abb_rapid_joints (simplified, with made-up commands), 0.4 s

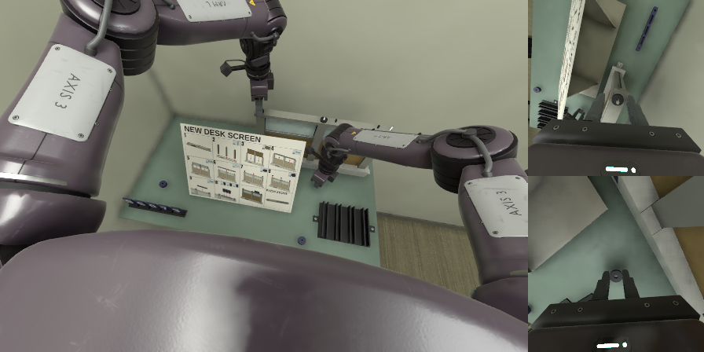R joints 76 14 -125 60 -50 6 82, 528 -139 30, -1 0 -100, 87 -49 0, 22. L joints 104 9 -125 54 -70 30 62, 630 128 291, 0 0 -100, 96 27 0, 40. Torso joints 940. Base. Camera 124 11 772, 47 9 -88, 19 -98 0
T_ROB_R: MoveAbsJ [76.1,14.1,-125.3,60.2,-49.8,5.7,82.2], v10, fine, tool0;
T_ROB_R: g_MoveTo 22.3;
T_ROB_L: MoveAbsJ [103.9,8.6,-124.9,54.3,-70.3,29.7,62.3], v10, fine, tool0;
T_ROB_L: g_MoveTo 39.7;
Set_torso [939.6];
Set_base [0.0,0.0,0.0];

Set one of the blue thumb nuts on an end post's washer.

T_ROB_R: MoveAbsJ [88.1,22.1,-121.6,76.0,-58.1,5.6,86.3], v300, fine, tool0;
T_ROB_R: g_MoveTo 0.0;
T_ROB_L: MoveAbsJ [111.3,27.5,-121.6,80.5,-72.0,22.0,74.8], v300, fine, tool0;
T_ROB_L: g_MoveTo 44.7;
Set_base [0.1,-0.1,0.0];
